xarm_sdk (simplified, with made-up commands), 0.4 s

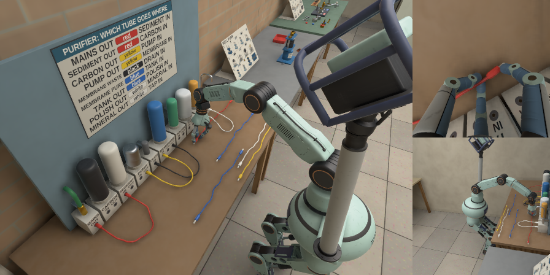R 608 -112 820, 1 17 -99, 85 51 10, 28, tips 0 -8 146, 40 25 147, -9 5 147. Base. Camera 48 754 1766, 37 -63 -68, -86 -51 0
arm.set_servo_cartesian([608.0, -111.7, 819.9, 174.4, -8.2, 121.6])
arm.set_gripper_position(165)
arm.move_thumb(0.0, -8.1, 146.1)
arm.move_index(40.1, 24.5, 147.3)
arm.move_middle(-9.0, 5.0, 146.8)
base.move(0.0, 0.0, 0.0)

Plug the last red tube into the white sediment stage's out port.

arm.set_servo_cartesian([607.9, -114.4, 832.1, 155.5, -25.9, 128.0])
arm.set_gripper_position(171)
arm.move_thumb(0.0, -7.2, 145.9)
arm.move_index(46.6, 26.7, 146.4)
arm.move_middle(-5.3, 3.1, 145.0)
base.move(0.2, 0.0, 0.0)
